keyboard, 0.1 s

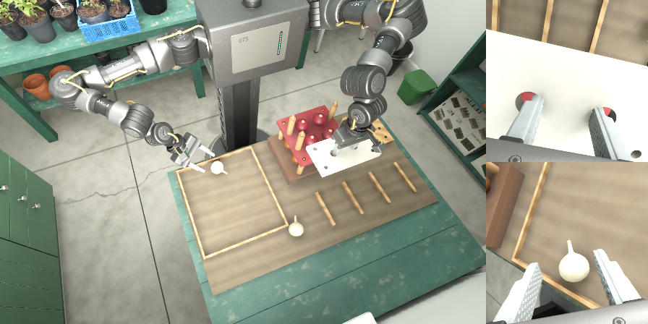R -136 933 510, 65 76 -6, -52 38 -77, 58. L 323 809 482, 0 100 -1, -93 0 -36, 46. Base. Camera 1068, 0 88 48, 100 0 0

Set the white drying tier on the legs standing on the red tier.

L> a6 r11 w14 x11
